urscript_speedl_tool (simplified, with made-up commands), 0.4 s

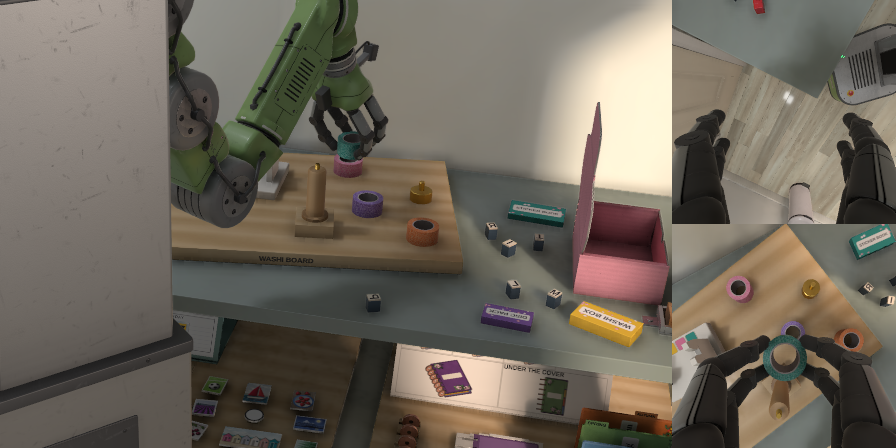R 66 730 1625, 21 94 28, 80 0 -60, 31, tips 19 -22 146, 18 25 146, -18 25 146, -18 -23 146. L -613 721 1522, 7 99 11, 25 9 -96, 126, tips 18 74 147, 18 -74 147, -18 -74 147, -18 74 147. Base. Camera 1707, 3 48 88, 100 -6 0

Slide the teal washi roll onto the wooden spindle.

right: speedl(in_tool([-0.142, -0.019, -0.096, 0.00, 0.00, -0.03]), a=5)
right: rq_move(222)
right: set_thumb([0.000, 0.000, 0.000])
right: set_index([0.000, 0.000, 0.000])
right: set_middle([0.000, 0.000, 0.000])
right: set_ring([0.000, 0.000, 0.000])
left: speedl(in_tool([0.000, 0.000, 0.000, 0.00, 0.00, 0.00]), a=5)
left: rq_move(0)
left: set_thumb([0.000, 0.000, 0.000])
left: set_index([0.000, 0.000, 0.000])
left: set_middle([0.000, 0.000, 0.000])
left: set_ring([0.000, 0.000, 0.000])
set_base([0.000, 0.000, 0.000])
